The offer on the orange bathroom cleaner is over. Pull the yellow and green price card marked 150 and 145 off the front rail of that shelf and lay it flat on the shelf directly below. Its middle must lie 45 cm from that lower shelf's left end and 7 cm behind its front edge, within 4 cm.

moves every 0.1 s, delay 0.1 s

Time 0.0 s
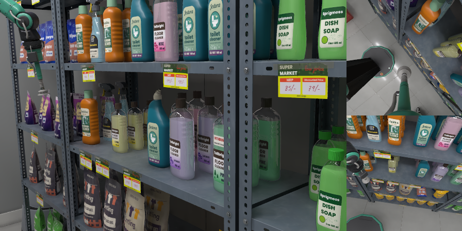C509 R377533602510599512599489509040e302424588

hold
R503500499499499498500
R507500499498498496500
R511500500496496493500
R516500499494493489500
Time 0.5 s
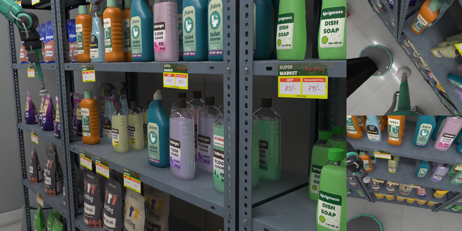C509 R380533602515598509598484513040e301424588

R519499499493492487500
R520499499493492486500
R520499499494492485500
R520499498494491486500
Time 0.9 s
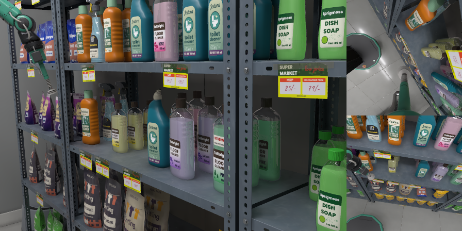C509 R388533602535594502590466527040e299424588

R520499499495491486500
R520499499496491485500
R520499499497490485500
R519499498498489486500
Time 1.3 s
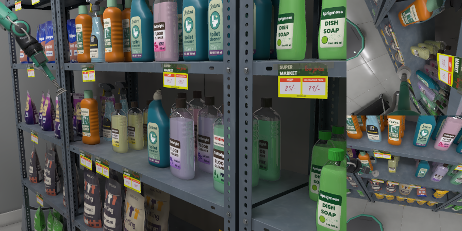C509 R397532601554584503576450542040e299424588

R519498498499490486500
R517498498500490486500
R515497497500490485500
R514496497500490485500
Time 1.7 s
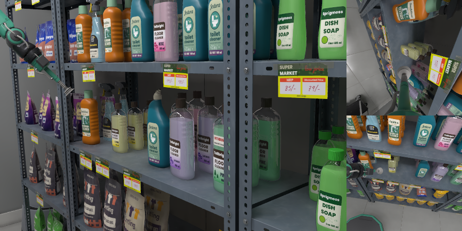C509 R404532601569571512556436553040e302425588

R512494498500490485500
R509493498500490486500
R506493498500491488500
R504495499501494491500
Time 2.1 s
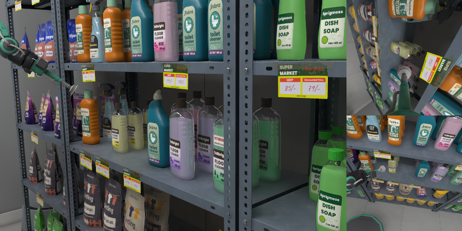C509 R408529600580556523533427560040e307426587

R502497500501497495500
hold
hold
hold
hold
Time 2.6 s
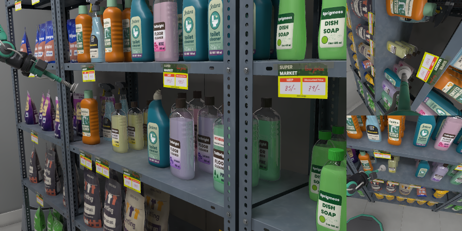C509 R408528600581552526529426560040e309426586

R501500499
hold
R501500499
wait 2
R501499500500499499500
R501497501500497497500
R501494502500495493500
R502492503500493489500
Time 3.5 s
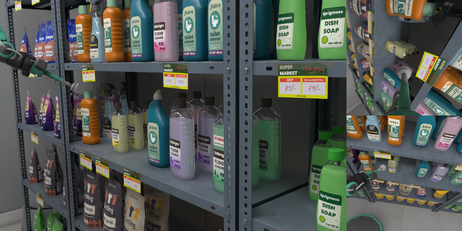C509 R409527600582549528524425561040e310427586

R503490504499491487500
R504488505499490486500
R504488506500489485500
R504488506500489485500
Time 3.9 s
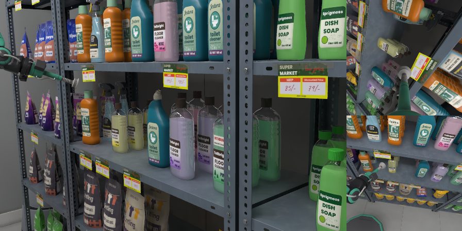C509 R410523602586533540500423564040e318430583

R505488507500490485500
R505487508500490485500
R506487508500490486460
R509487510500490486500
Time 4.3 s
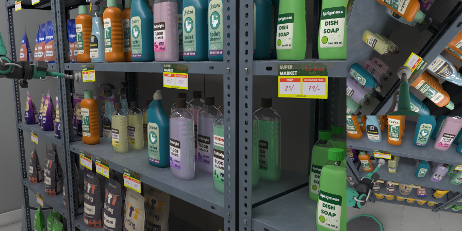C509 R412518606584515553473426562040e327434578

R511489512500490487500
R512493512500493490500
R512496510500496494500
R510499509
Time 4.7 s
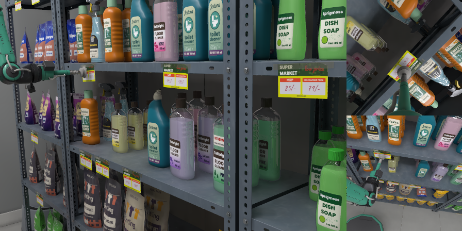C509 R417514611578501563454433558000e335439576

R508500507
Re494506504
R503499502
Re494504501
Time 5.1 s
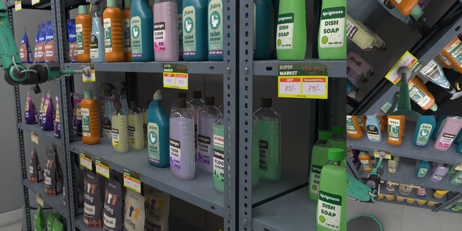C509 R419513613577500563453433557000e336440578

R502501501
R499501499
R496501496
R492500493
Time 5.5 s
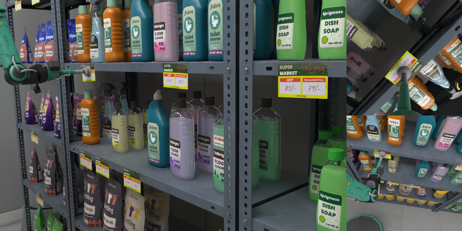C509 R418513612577500563453433558000e334440577

R489500491
R489500491
R491500493
R495500497
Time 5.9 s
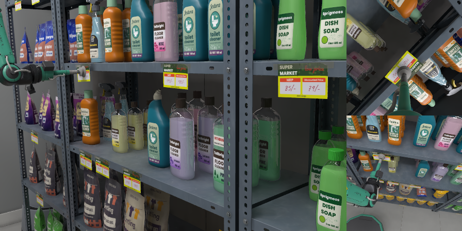C509 R413513608577500563453433558000e332439575

hold
hold
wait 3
R502501501
hold
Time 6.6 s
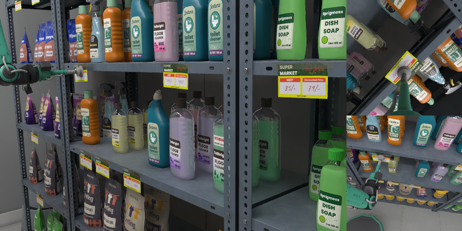C509 R413513608577500563453433558000e332439575

hold
hold
R500509493498500503500
R501519485495500506500
R505529477493500510500
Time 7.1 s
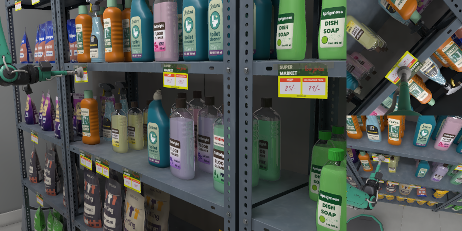C509 R412516606577504563455433559000e332440573

R510537472490500513500
R514541471489501515500
R518542472489501515500
R522543476488501515500
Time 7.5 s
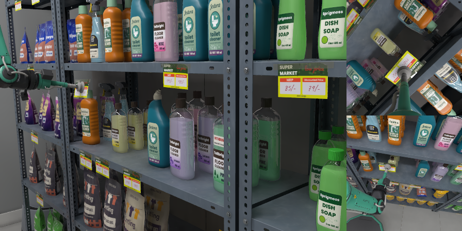C509 R417532593574527561468435568000e336443567

R524543479488501515500
R527542483489501515500
R529542486489501515500
R531543491488501515500
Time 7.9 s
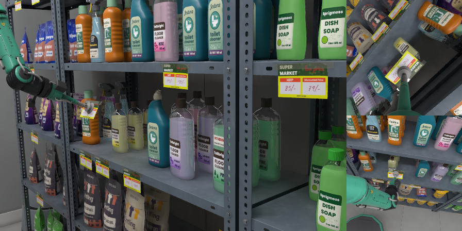C509 R428551584566552554482441579000e346449566

R533542495488501514500
R534541500488501514500
R534541504488501515500
R533540508489501514500
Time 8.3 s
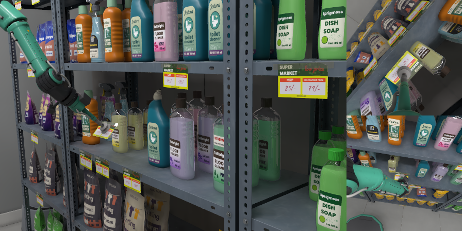C509 R443569583552574543494453588000e359460570

R531538511489501513500
R527535512490501512500
R523532512491501511500
R516526509493501509500
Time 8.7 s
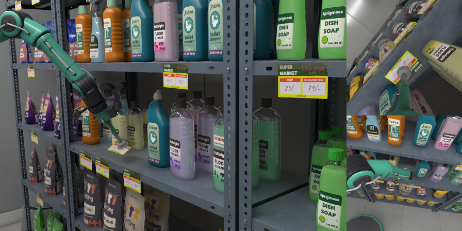C509 R456585588537588531502466594000e371477577

R511520506494501506500
R506515504496501504500
R503512503497501503530
R501507502
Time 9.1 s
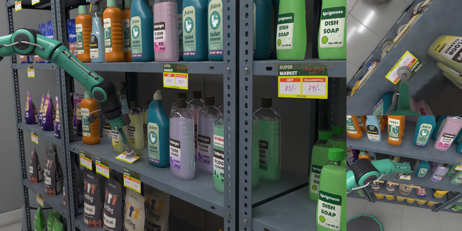C509 R461593591529593523506474596000e374488581

R500504501500500501500
hold
hold
hold
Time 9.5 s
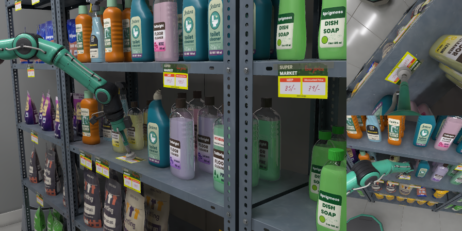C509 R461595591527594522506475597040e375489581

hold
hold
hold
hold
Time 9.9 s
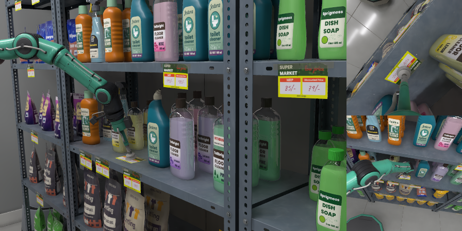C509 R461595591527594522506475597040e375489581

hold
R499498500
R498498499
R498498499
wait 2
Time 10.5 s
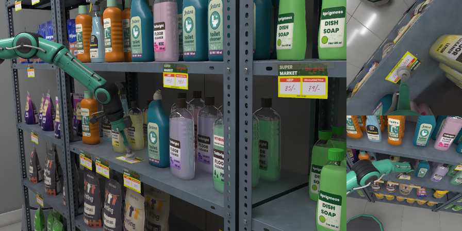C509 R461595591527594523506475597040e374488581

R496492498501500498500
R492483495503500496500
R485474489504500494500
R478470484506500493500
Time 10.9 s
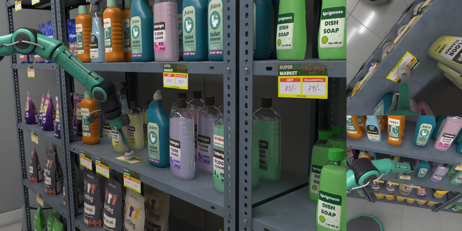C509 R459590589531592525505472596040e371478578

R472468479507500492500
R468471476507500492500
R468476476507499492500
R471482478507499493500
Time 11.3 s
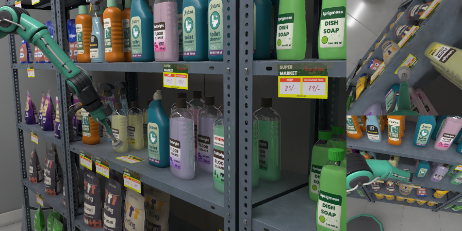C509 R446578579542585533502463593040e361462569

R478488483505499494500
R485493488503500496500
R492497495
hold
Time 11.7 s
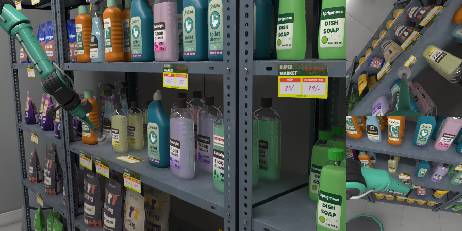C509 R437573572548579539499457590040e356458564

hold
hold
hold
hold
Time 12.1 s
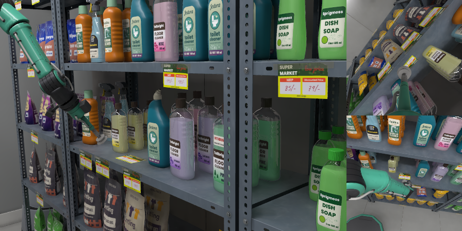C509 R437573572548579539498457590040e356459564

hold
hold
hold
hold
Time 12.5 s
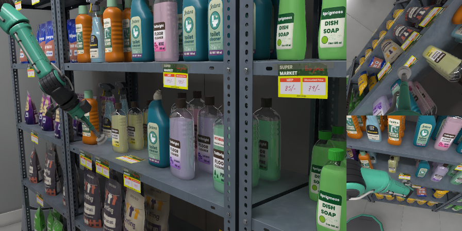C509 R437573572548579539498457590040e356459564

hold
hold
hold
hold
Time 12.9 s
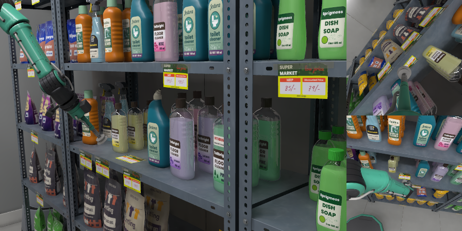C509 R437573572548579539499457590040e356459564

done
